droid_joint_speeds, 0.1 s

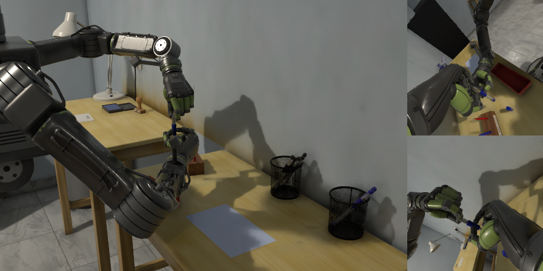R joints 39 40 -76 99 61 27 86, 463 8 162, -2 96 26, 100 2 3, 2, tips 18 33 107, 19 55 109, 6 45 63, -10 43 56, -22 42 51. L joints 94 28 -94 88 123 -59 -49, 461 -3 192, -1 -6 -100, 17 98 -7, 12, tips 18 -28 106, 17 -66 108, 6 -44 74, -10 -40 66, -22 -39 59. Torso joints 363. Base. Camera -32 -1092 564, 45 83 -33, 88 -48 -2

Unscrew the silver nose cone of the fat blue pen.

[0.98, -0.11, -1.02, -0.61, -0.98, 0.74, 1.64, 1.00, 0.000, 0.000, 0.000, 0.000, 0.000, 0.000, 0.000, 0.000, 0.000, 0.000, 0.000, 0.000, 0.000, 0.000, 0.000, -0.01, -0.72, 0.05, -1.17, 0.51, -1.49, -1.86, 0.87, 0.000, 0.000, 0.000, 0.000, 0.000, 0.000, 0.000, 0.000, 0.000, 0.000, 0.000, 0.000, 0.000, 0.000, 0.000, -0.012, 0.000, 0.000, 0.00]
